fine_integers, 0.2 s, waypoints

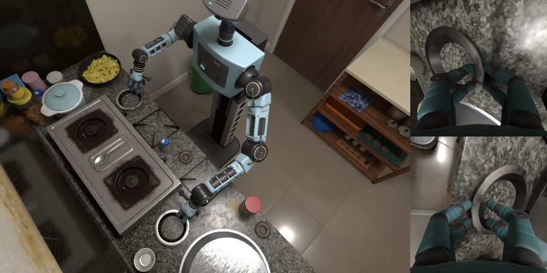R 343 -389 864, 42 15 -90, 84 30 44, 23, tips 19 -19 131, 19 20 131, -19 21 131, -19 -20 131. L 604 380 864, 44 0 -90, -90 1 -44, 15, tips 19 16 130, 19 -15 130, -19 -15 130, -19 16 130. Base. Camera 699 511 2038, -35 -29 -89, -74 67 7
34320,-38926,86443,16279,23140,5357,2271,1858,-1891,13101,1857,2000,13091,-1857,2060,13080,-1857,-2000,13095,60363,37976,86358,-19648,19753,-4540,1472,1857,1554,13032,1857,-1537,13004,-1857,-1537,13007,-1857,1556,12970,0,0,0

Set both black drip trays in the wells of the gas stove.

34581,-38832,86297,16278,23141,5352,1455,1858,-1391,13101,1857,1500,13091,-1857,1660,13080,-1857,-1499,13095,60814,37947,86091,-19646,19754,-4542,1070,1857,1254,13132,1857,-1337,13104,-1857,-1237,13106,-1857,1420,13063,0,-3,0
